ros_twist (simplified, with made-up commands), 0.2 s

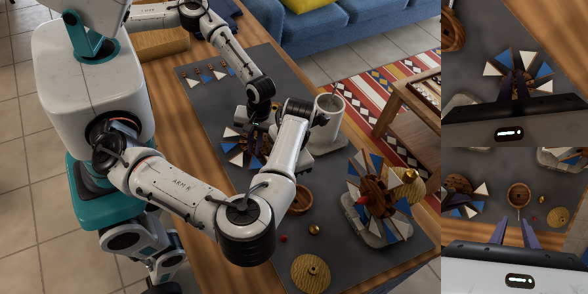R 410 -301 980, 0 0 -100, 0 -100 0, 38. L 431 -107 872, 0 0 -100, -79 62 0, 11. Base. Camera 78 -693 1770, 23 56 -79, 92 -38 -1

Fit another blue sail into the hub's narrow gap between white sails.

right_twist: {linear: {x: 0.000, y: 0.000, z: 0.000}, angular: {x: 0.00, y: 0.00, z: 0.00}}
right_gripper: {position: 0.038}
left_twist: {linear: {x: 0.001, y: 0.004, z: -0.016}, angular: {x: 0.00, y: 0.00, z: 0.00}}
left_gripper: {position: 0.000}
cmd_vel: {linear: {x: 0.000, y: 0.000}, angular: {z: 0.00}}
